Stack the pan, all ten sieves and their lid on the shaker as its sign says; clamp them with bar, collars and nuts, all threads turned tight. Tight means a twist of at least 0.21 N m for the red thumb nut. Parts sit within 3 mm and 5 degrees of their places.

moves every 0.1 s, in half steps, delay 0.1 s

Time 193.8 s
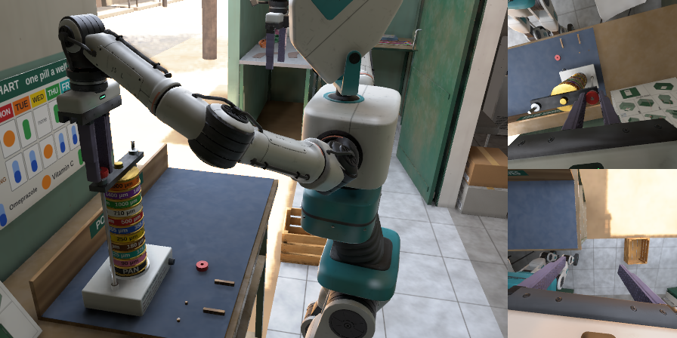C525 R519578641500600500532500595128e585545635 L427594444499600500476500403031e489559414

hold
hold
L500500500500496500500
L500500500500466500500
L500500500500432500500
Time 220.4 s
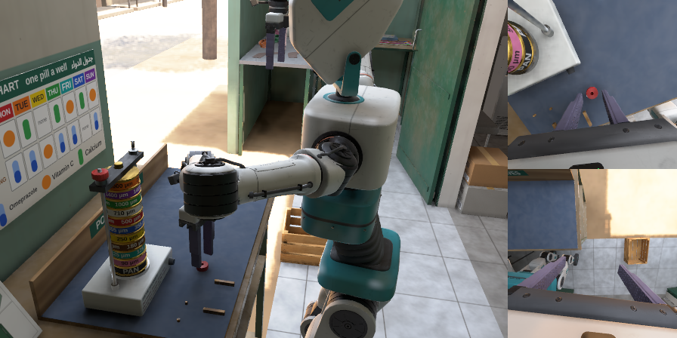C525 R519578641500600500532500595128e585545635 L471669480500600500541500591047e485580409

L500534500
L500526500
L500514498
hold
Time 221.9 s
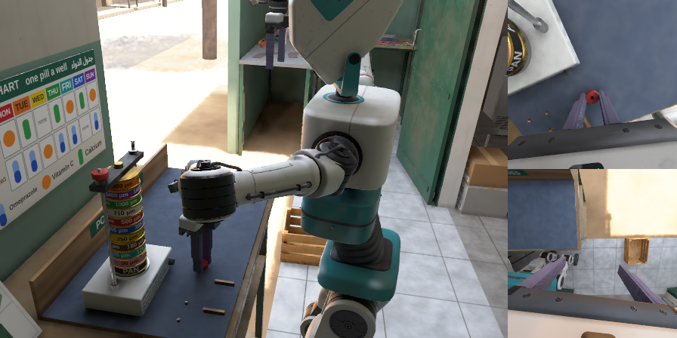C525 R518578641500600500532500595128e585545635 L471675480500600500541500591030e484583409

L498404500500484498500e518466489
L496394499498470498500
L492392499498450500500
L492392499498436500500
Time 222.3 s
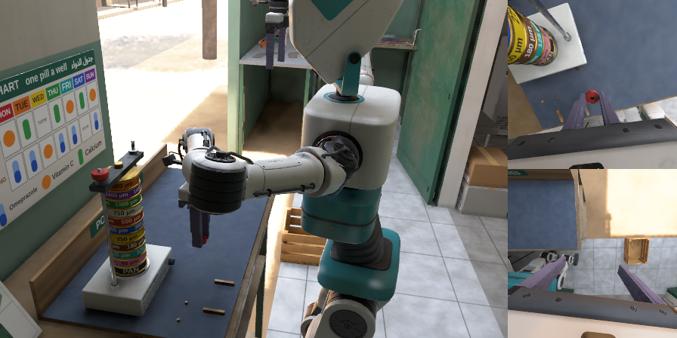C525 R519578641500600500532500595128e585545635 L470653479500600500525500597030e487576407

L490392496500430498500
L490392496500428498500e513458504
L490392496500426500500e512452510
L490392498498428500500e510452516
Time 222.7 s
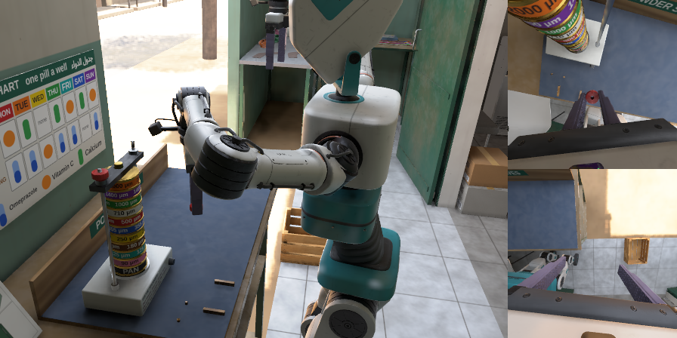C525 R518578641500600500532500595128e585545635 L468629479500600500473500596030e490569407

L490392498500428500500e511454516
L490394496500426500500e513452518
L488394496500426500500e512450522
L480398499500424500500e509450530
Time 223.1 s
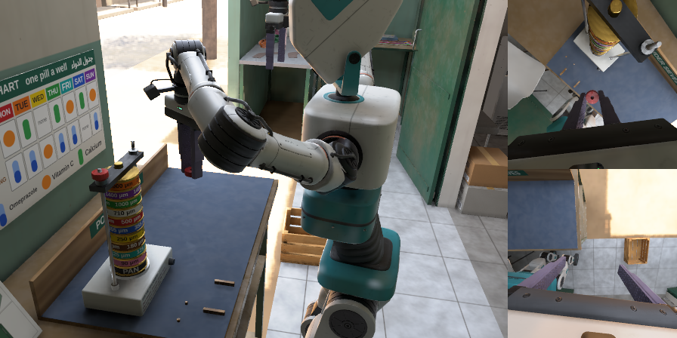C525 R519578641500600500532500595128e585545635 L466605478500600500426500567030e493558410

L465408502498418500500e508448538
L442430505498414500500
L421454509500414502500
L407480511500418502500
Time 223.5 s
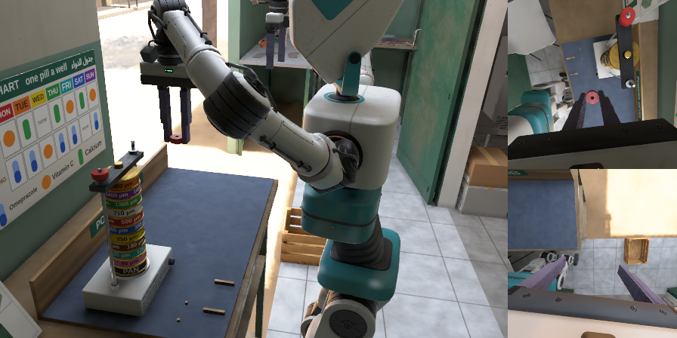C525 R519578641500600500532500595128e585545635 L457587479501600500401501511030e494548418

L399498511500426502500
L407508511500438502500e474490557
L430510508500454502500e480494545
L457508505499472504500e487498528
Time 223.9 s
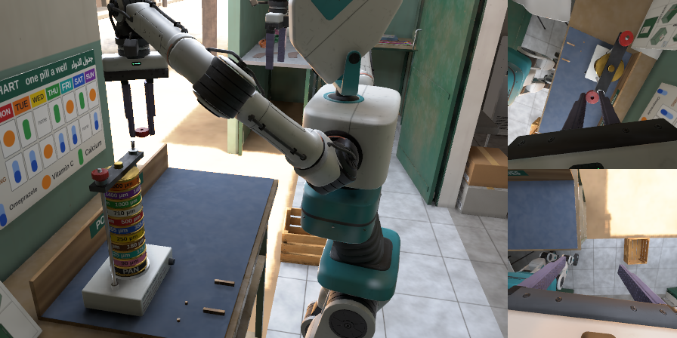C525 R518578641500600500532500595128e585545635 L437586481501600500408501461030e489544431

L480506501500488502500
hold
hold
hold
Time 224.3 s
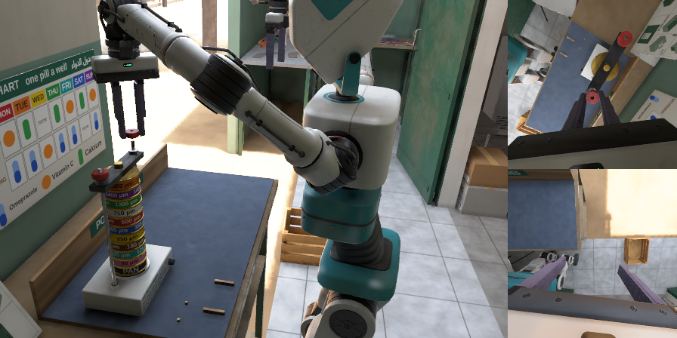C525 R519578641500600500532500595128e585545635 L433587481500600500412500452030e487544435

hold
hold
hold
L500502500
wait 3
L500508500
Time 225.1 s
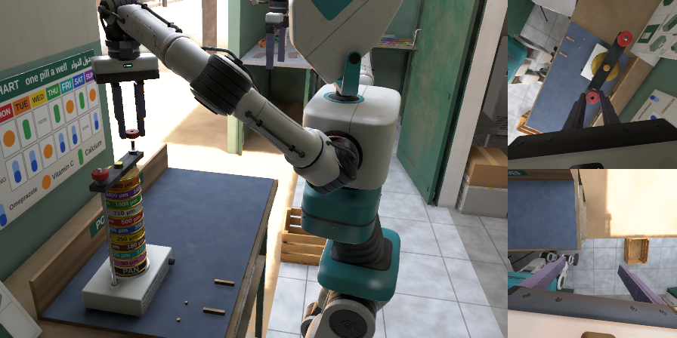C525 R519578641500600500532500595128e585545635 L433587481500600500412500453030e487544435

L500514500
L500516500
L500512500
L500508500
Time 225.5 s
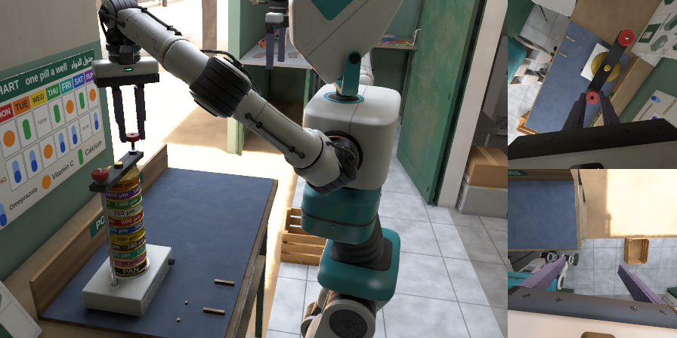C525 R518578641500600500532500595128e585545635 L433589481500600500412500453030e487545434

hold
hold
hold
L500508500
L500516500
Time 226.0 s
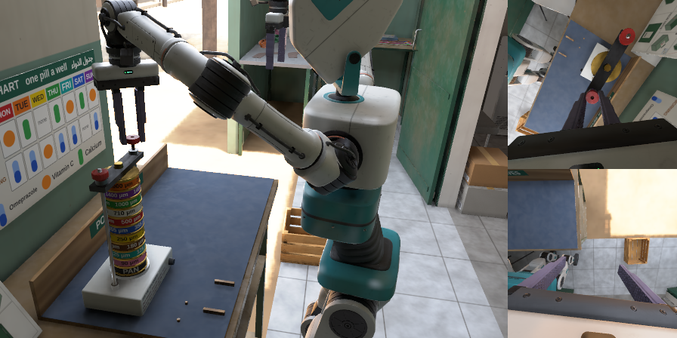C525 R519578641500600500532500595128e585545635 L433590481500600500412500453030e487545433

L500516500
L500512500
hold
L502504500
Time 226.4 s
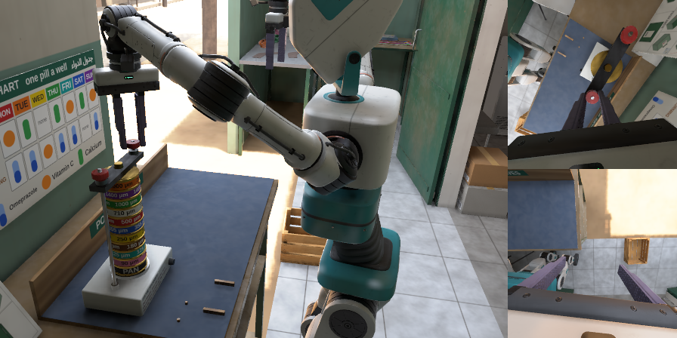C525 R518578641500600500532500595128e585545635 L433593481500600500412500453030e486546432

hold
hold
L502504500500534500500
L502504500500572500500e495508495
L502504500500598500500
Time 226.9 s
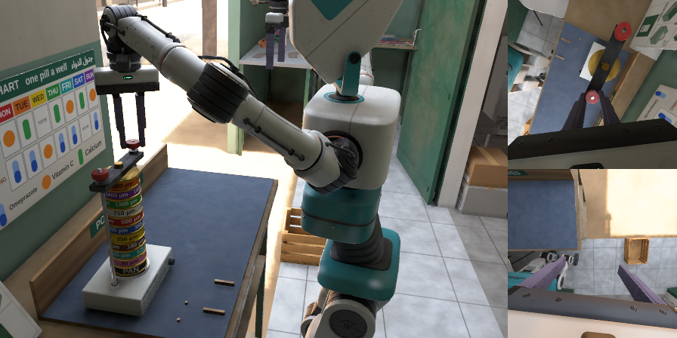C525 R518578641500600500532500595128e585545635 L433593481500600500405500468030e486547432

L502506500500612500500
L500506500500620500500e491516494
L500506500500620500500
L500506500500620500500
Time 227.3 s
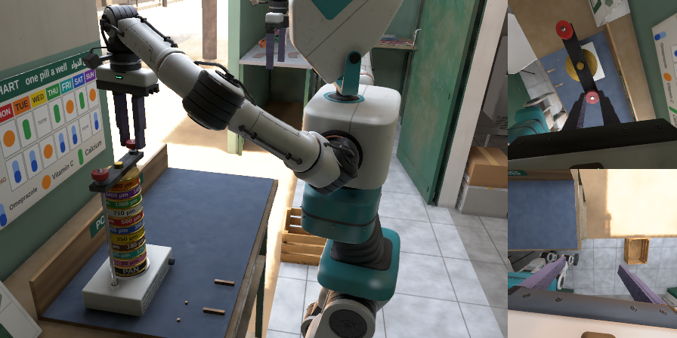C525 R519578641500600500532500595128e585545635 L433593481500600500413500549030e484549431

L500506500500620500500e492514497
L500506500500622500500
L500506500500622500500
L500506500500620500500e498504498
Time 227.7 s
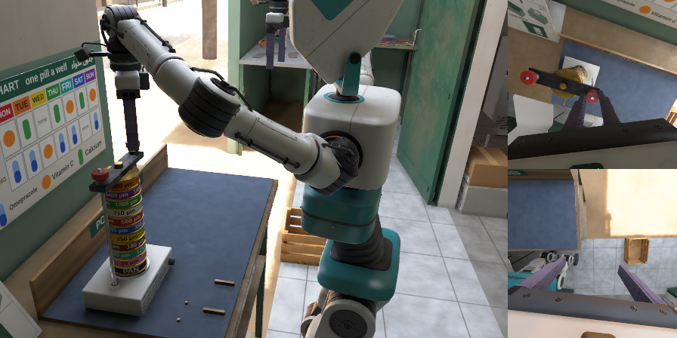C525 R519578641500600500532500595128e585545635 L433593481500600500483500599030e482552431

L500506500500620500500e505496497
L500506502500620500500
L500506502500620500500e500500500
L500506502500620500500
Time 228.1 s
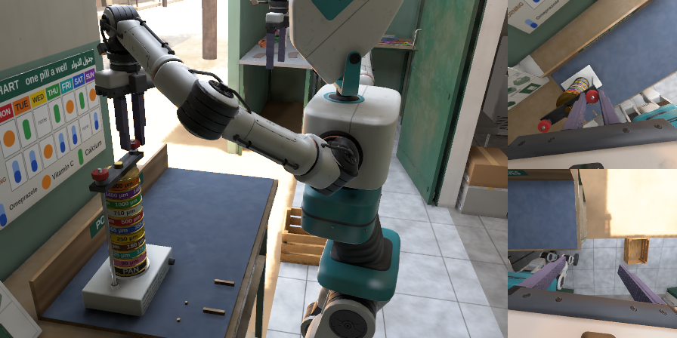C525 R519578641500600500532500595128e585545635 L433593481500600500557500582030e482553431

L500506502500622500500e496504499
L500506502500622500500e502496498
L500506502500620500500
L502506502500620500500e496506499
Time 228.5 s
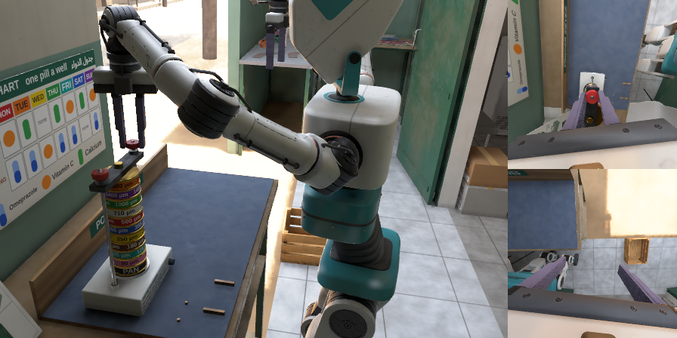C525 R519578641500600500532500595128e585545635 L433593481500600500600500507030e482553431

L502506502500620500500e502496498
L502506502500622500500
L502506502500622500500e498504498
L502506502500620500500e504496499
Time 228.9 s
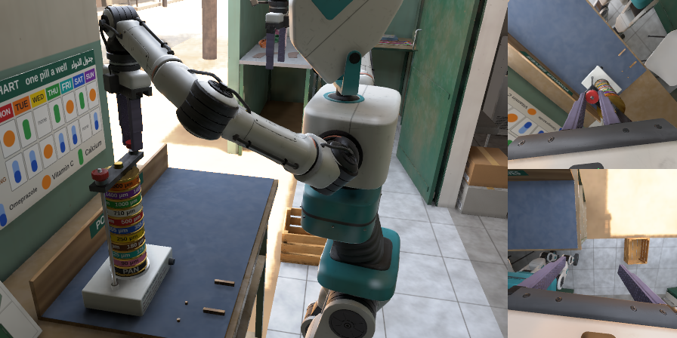C525 R519578641500600500532500595128e585545635 L433593481500600500559500419030e481553431

L502506502500620500500
L502506502500622500500e494510497
L502506500500616500500
L502506500500594500500
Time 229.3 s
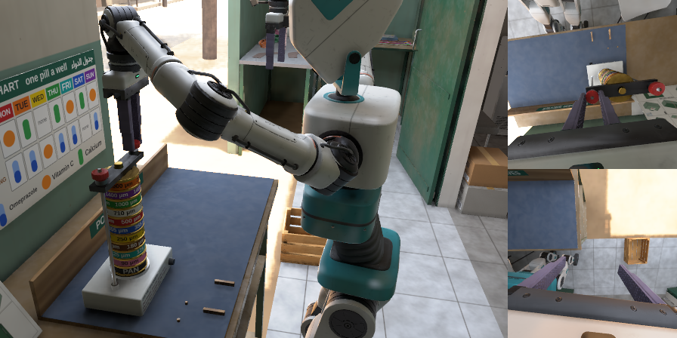C525 R519578641500600500532500595128e585545635 L433593481500600500475500403030e481554431

L502506500500566500500
L502506500500536500500
hold
hold
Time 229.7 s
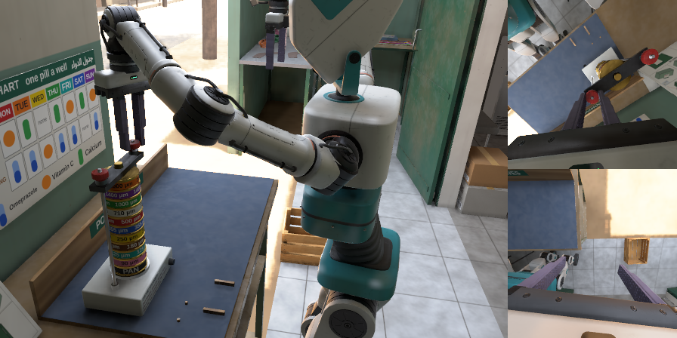C525 R519578641500600500532500595128e585545635 L433593481500600500439500421030e480556430

L502506500500500500512
hold
hold
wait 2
L500500500500500500500
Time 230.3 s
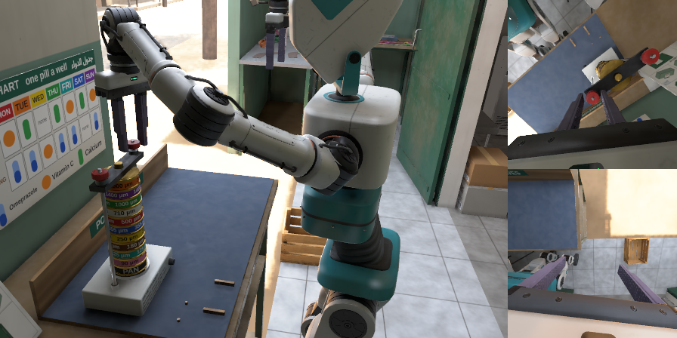C525 R519578641500600500532500595128e585545635 L433594481500600500438500421042e480556430

L500498500500494500500e504492503
L500498500500468500500e506490503
L500498500500436500500
L500500500500410500500e506490501
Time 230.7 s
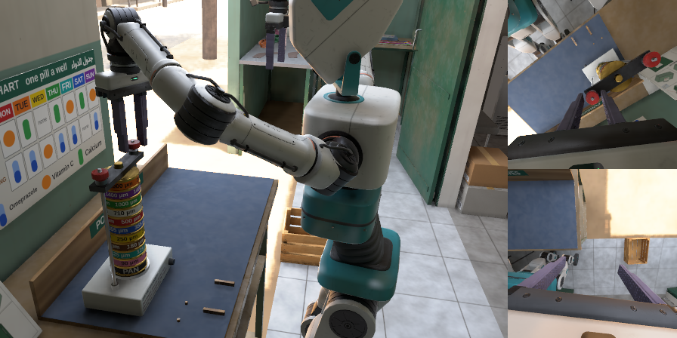C525 R519578641500600500532500595128e585545635 L433594481500600500442500418042e481555430

L500500500500394500500
L500500500500386500500e508486501
L500500500500386500500
L500500500500386500500e508486501
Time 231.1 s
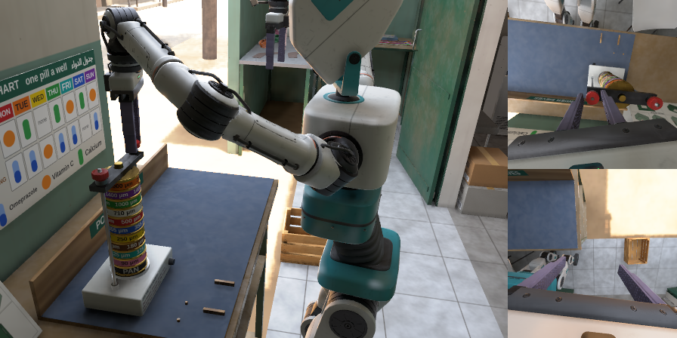C525 R519578641500600500532500595128e585545635 L433594481500600500519500402042e482553431

L500502500500386500500
L500500500500386500500e510486502
L500500500500386500500
L500498500500386500500e510484504
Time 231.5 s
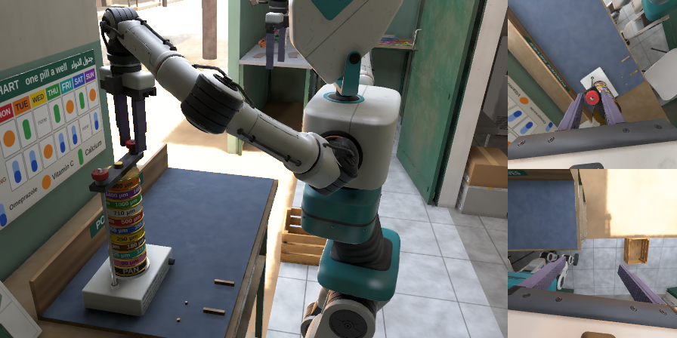C525 R519578641500600500532500595128e585545635 L433594481500600500587500450042e484550431

L500500500500388500500
L500500500500388500500e512484504
L500502500500386500500
L500500500500386500500e513482506
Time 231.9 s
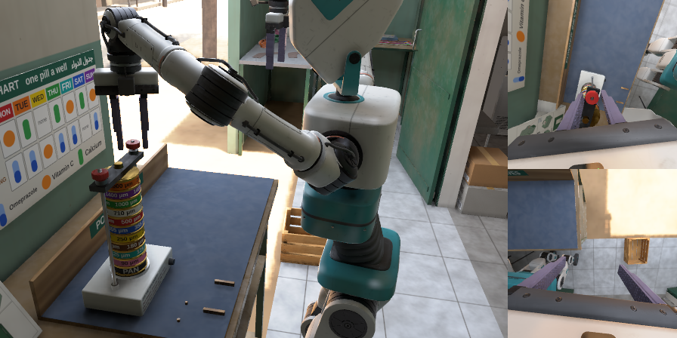C525 R519578641500600500532500595128e585545635 L433594481500600500595500532042e486547432

L500500500500386500500
L500498500500386500500
L500500500500386500500
L500500500500386500500
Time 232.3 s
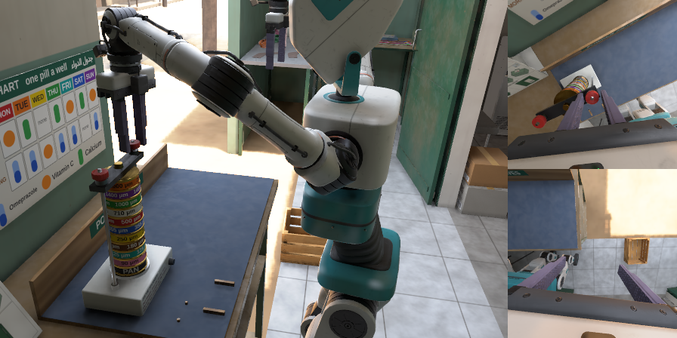C525 R519578641500600500532500595128e585545635 L433594481500600500537500593042e488544433

L500500500500388500500e500500498
L500500500500388500500
L500502500500386500500e498504498
L500500502500386500500
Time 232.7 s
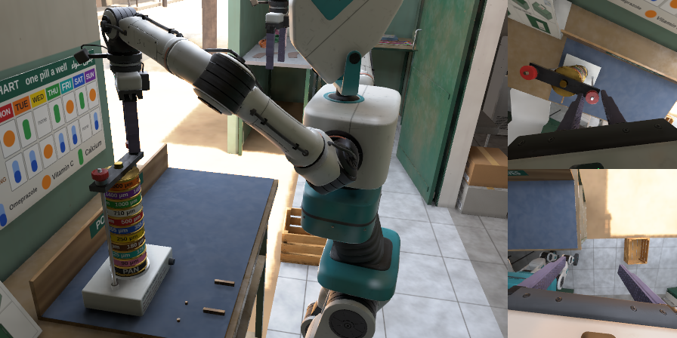C525 R519578641500600500532500595128e585545635 L433594481500600500455500589042e488543433

L500500500500386500500e498504498
L500500500500386502500
L500500500500386500500e499504496
L500500500502386500500
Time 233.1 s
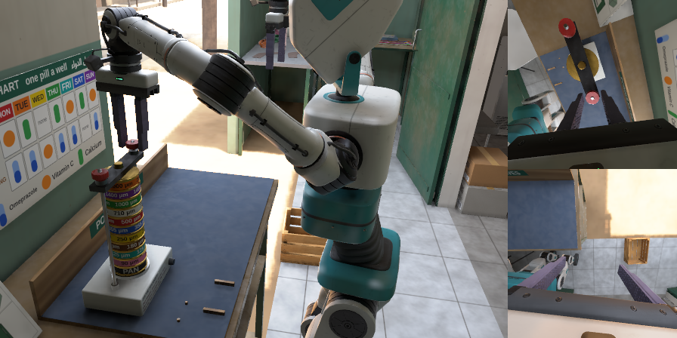C525 R519578641500600500532500595128e585545635 L433594481500600500403500524042e488543433

L500502500500390500500
L500500500500412500500
L500498500500440500500
L500500500500468500500e508490503
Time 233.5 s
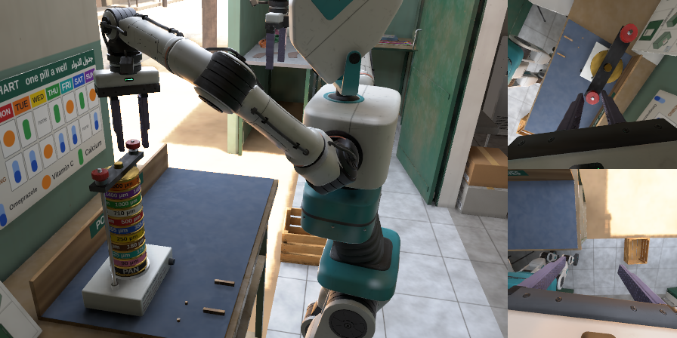C525 R518578641500600500532500595128e585545635 L433594481500600500411500455042e489542433

L500500500
hold
hold
L500500500500502500460
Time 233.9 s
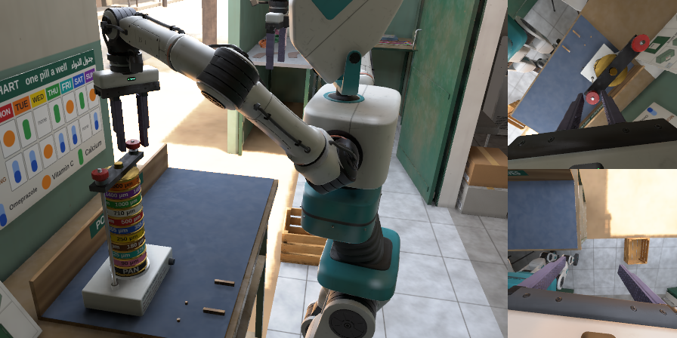C525 R519578641500600500532500595128e585545635 L433594481500600500422500437042e490541434

L500500500500500500460
L500500500500500500460
hold
L500500500500500500490
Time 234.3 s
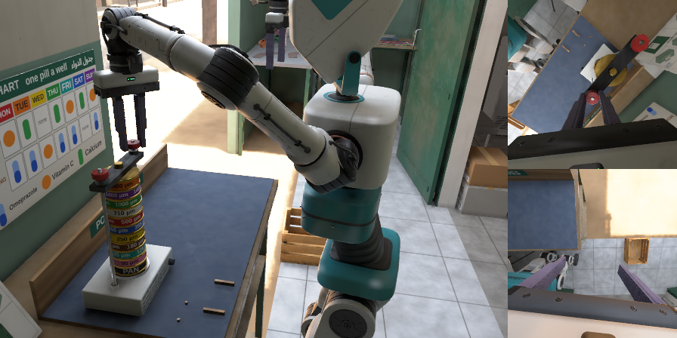C525 R519578641500600500532500595128e585545635 L433594481500600500422500438031e490541434

L500500500500500500490
L500500500500508500490
L500500500500548500500
L502500500500592500500
L502500500500614500500e489518492
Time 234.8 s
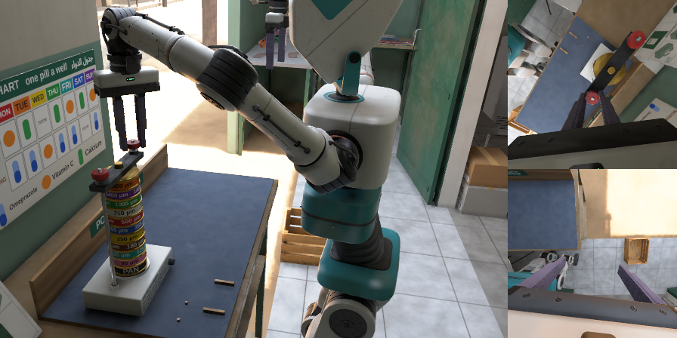C525 R519578641500600500532500595128e585545635 L433594481500600500413500450031e489542433

L502500500500618500500
L500500500500618500500e489516494
L500500500500620500500
L502500500500620500500e488516496
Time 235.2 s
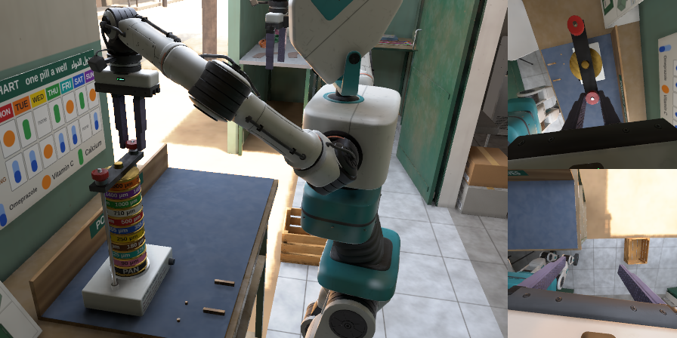C525 R518578641500600500532500595128e585545635 L433594481500600500403500523031e487546432

L502500500500618500500
L502500500500618500500e490514498
L502500500500620500500
L502500500500620500500e490512498
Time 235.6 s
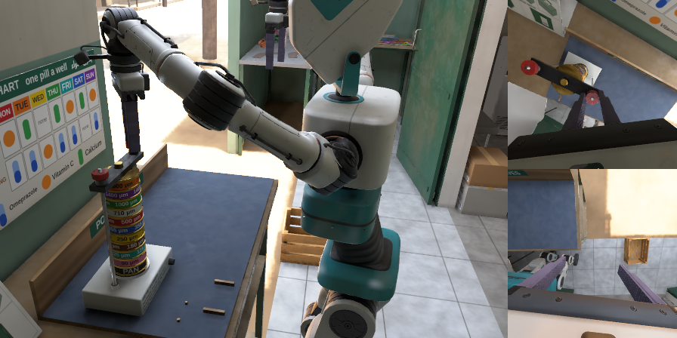C525 R518578641500600500532500595128e585545635 L433594481500600500467500595031e484550431

L502500500500618500500
L502500500500618500500
L502500500500620500500e492512501
L502500500500620500500
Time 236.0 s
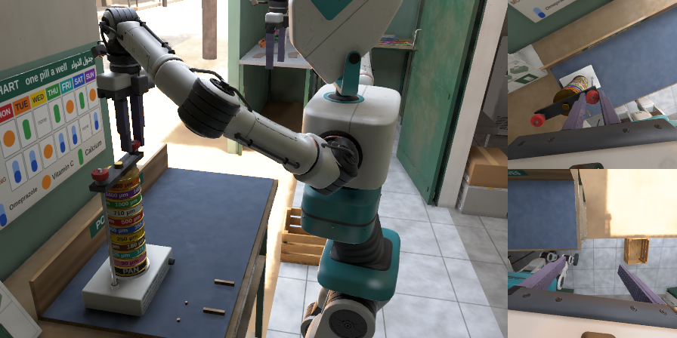C525 R518578641500600500532500595128e585545635 L433594481500600500553500585031e482553430

L500500500500620500500e502496502
L500500500500618500500
L502500500500618500500e500500500
L502500500500620500500e502494500
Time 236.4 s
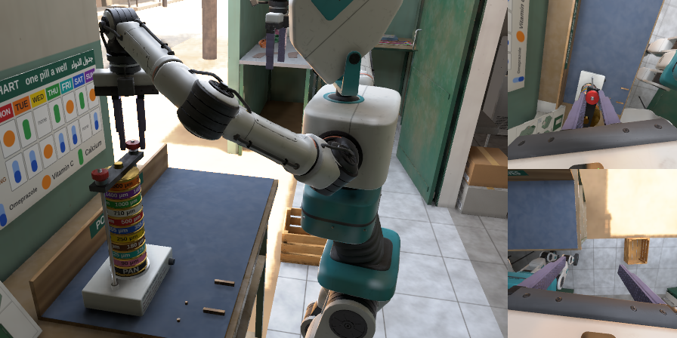C525 R519578641500600500532500595128e585545635 L433594481500600500599500511031e482554430

L502500500500620500500
L500500500500620500500e496506499
L500500500500618500500e502496500
L500500500500618500500
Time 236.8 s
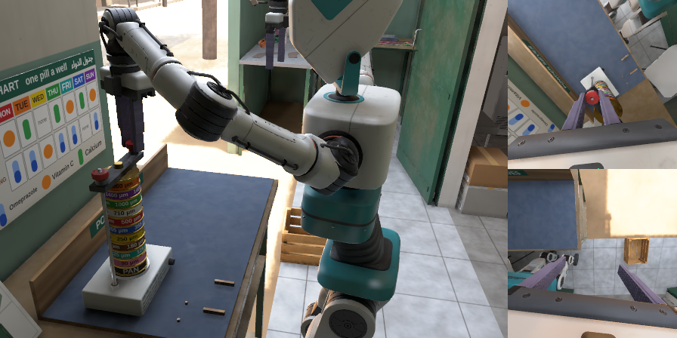C525 R518578641500600500532500595128e585545635 L433594481500600500578500438031e481554430

L500500500500620500500e500504500
L502500500500620500500e504496499
L502500500500614500500
L500500500500592500500e498504498
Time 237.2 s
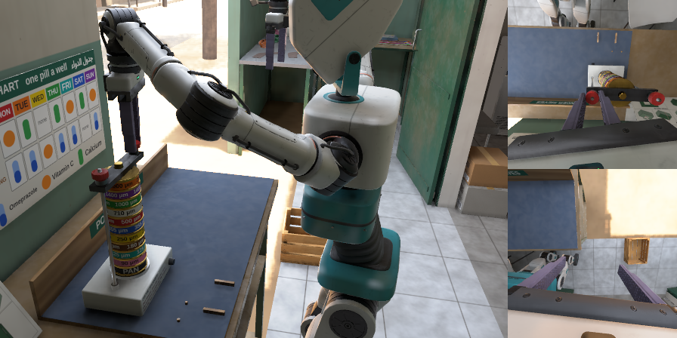C525 R518578641500600500532500595128e585545635 L433594481500600500490500401031e481554430

L500500500500564500500
L500500500500534500500
hold
hold
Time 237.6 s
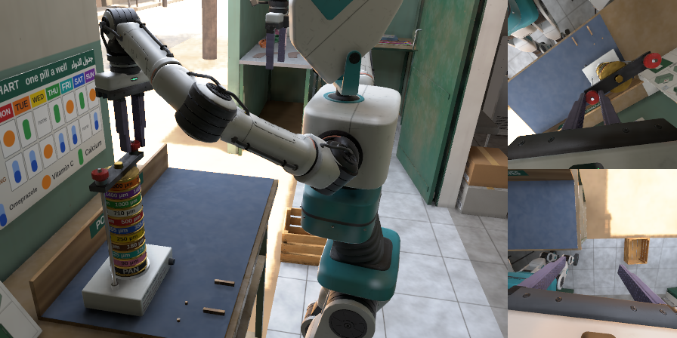C525 R519578641500600500532500595128e585545635 L433594481500600500443500418031e481555430

L502500500500500500511
hold
hold
hold
L500500500
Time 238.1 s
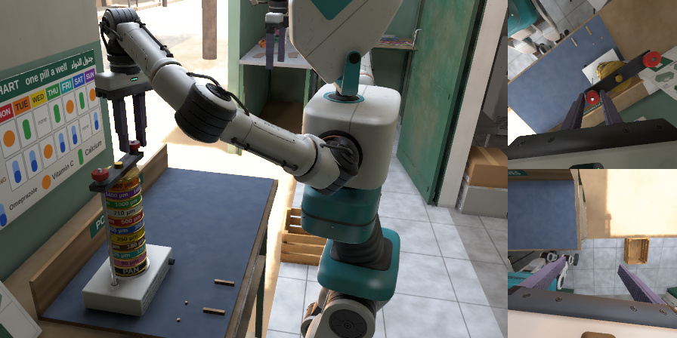C525 R518578641500600500532500595128e585545635 L433594481500600500442500419042e481555430

hold
L498500500500492500500
L500500500500458500500
L500500500500418500500e508490499
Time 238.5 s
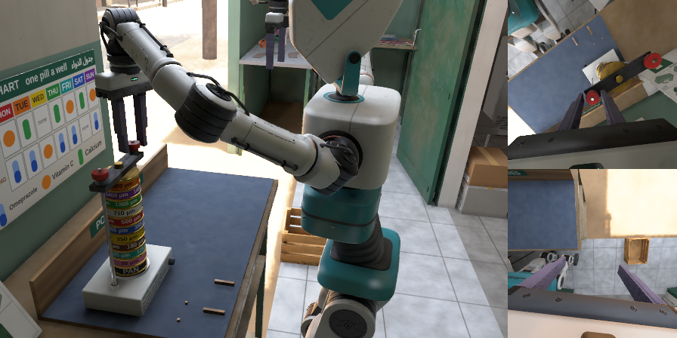C525 R519578641500600500532500595128e585545635 L433594481500600500444500417042e481555430

L500500500500394500500
L500500502500386500500e510486502
L500500500500382500500
L500500500500380500500e512484500
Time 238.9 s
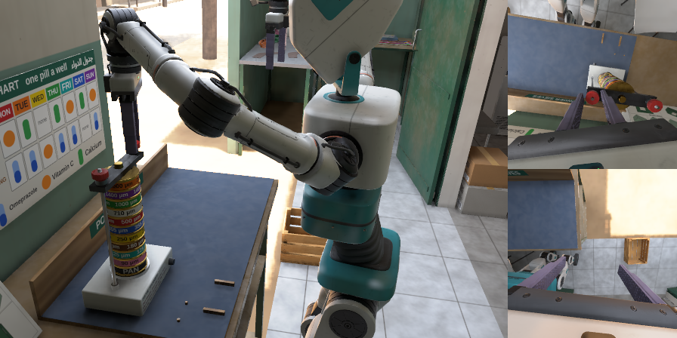C525 R519578641500600500532500595128e585545635 L433594481500600500512500401042e482552431

L500500500500382500500
L502500500500382500500
L500500500500380500500e512484504
L500500500500380500500
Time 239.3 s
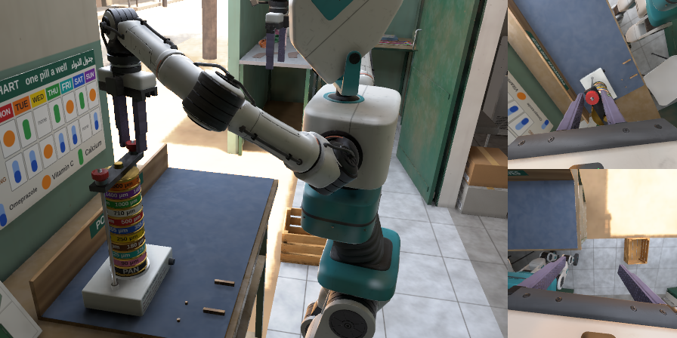C525 R519578641500600500532500595128e585545635 L433594481500600500591500457042e484550431

L500498500500382500500e511482506
L500500500500382500500
L500500500500382500500e511480506
L500500500500382500500
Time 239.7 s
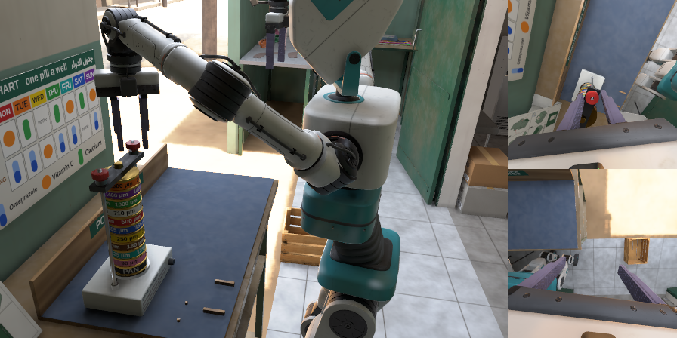C525 R519578641500600500532500595128e585545635 L433594481500600500590500544042e487546432

L500500500500380500500
L500500500500380500500
L500500500500382500500e500502500
L500500500500382500500
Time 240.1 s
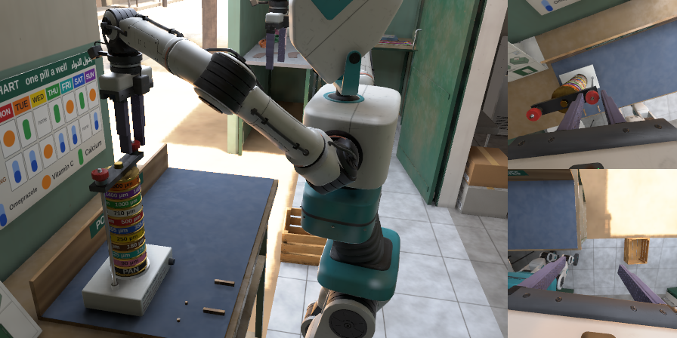C525 R518578641500600500532500595128e585545635 L433594481500600500522500598042e489543433

L500500500500380500500e498504500
L500500500500380500500
L500500500502382500500e496504497
L500500500502382500500
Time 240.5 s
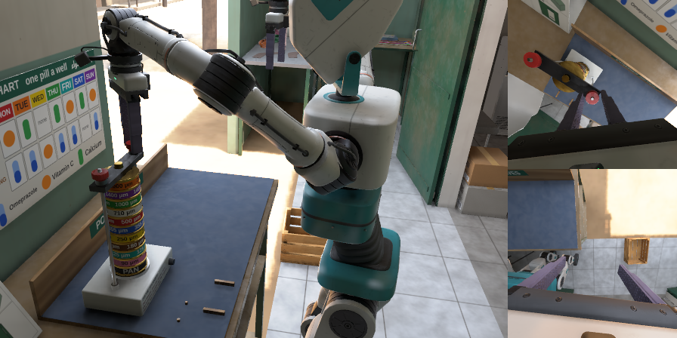C525 R519578641500600500532500595128e585545635 L433594481500600500438500578042e488543433

L500502500500382500500e498502500
L500500500500380500500
L500500500500380500500
L500498500500386500500
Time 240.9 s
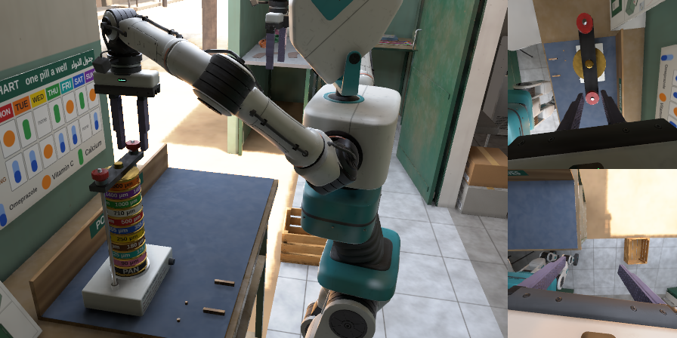C525 R518578641500600500532500595128e585545635 L433594481500600500400500500042e488543433

L500500500500410500500e513482508
L500500500502436500500
L500500500500466500500
L500500500
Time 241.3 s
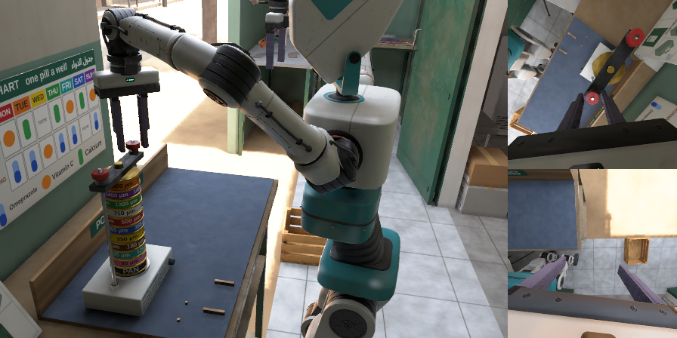C525 R519578641500600500532500595128e585545635 L433594481500600500418500443042e490540434

hold
hold
L500500500500500500460
L500500500500500500460
L500500500500500500460
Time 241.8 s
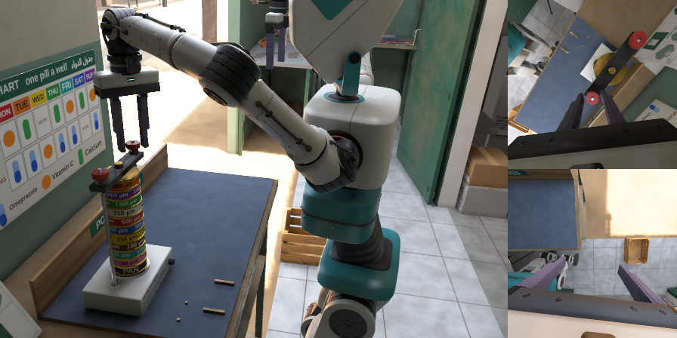C525 R519578641500600500532500595128e585545635 L433594481500600500419500442042e490540435

L500500500500500500466
L502500500500508500500
L502500500500548500500
L502500500500592500500
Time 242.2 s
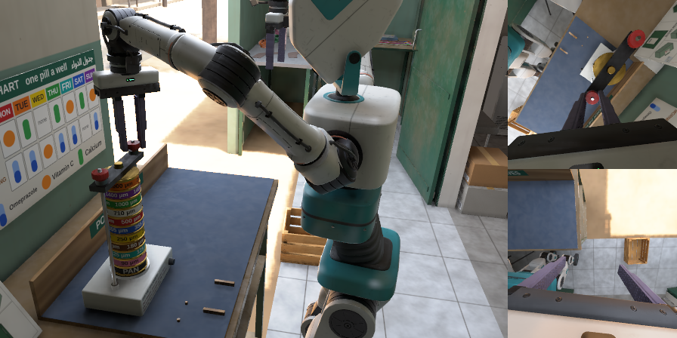C525 R518578641500600500532500595128e585545635 L433594481500600500415500448030e490540435

L502500500500614500500e489518490
L500500500500618500500
L500500500500620500500e489516492
L500500500500620500500
